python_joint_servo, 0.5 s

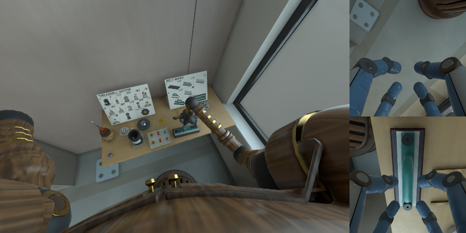R joints 72 27 -97 112 28 -106 75, 528 -196 946, 0 0 -100, 76 -65 0, 54, tips 0 -37 178, 37 0 179, 0 37 179, -36 0 179. L joints 37 75 99 140 -74 -96 -88, -7 594 1174, 0 0 -100, 0 -100 0, 40, tips 0 30 179, 30 0 179, 0 -29 179, -30 0 179. Torso joints 569. Base. Head -10 58. Camera 102 -10 1799, 52 -10 -85, -18 -98 0
right.servo_j([1.250, 0.467, -1.695, 1.962, 0.485, -1.859, 1.317])
right.gripper.move(0.054)
right.move_thumb(0.000, -0.037, 0.178)
right.move_index(0.037, 0.000, 0.179)
right.move_middle(0.000, 0.037, 0.179)
right.move_ring(-0.036, 0.000, 0.179)
left.servo_j([0.651, 1.315, 1.722, 2.440, -1.294, -1.674, -1.529])
left.gripper.move(0.040)
left.move_thumb(0.000, 0.030, 0.179)
left.move_index(0.030, 0.000, 0.179)
left.move_middle(0.000, -0.029, 0.179)
left.move_ring(-0.030, 0.000, 0.179)
torso.move(0.569)
base.move(0.000, 0.000, 0.000)
head.move(-0.182, 1.013)

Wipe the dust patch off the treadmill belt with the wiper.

right.servo_j([1.284, 0.451, -1.747, 1.894, 0.454, -1.782, 1.293])
left.move_middle(0.000, -0.030, 0.179)
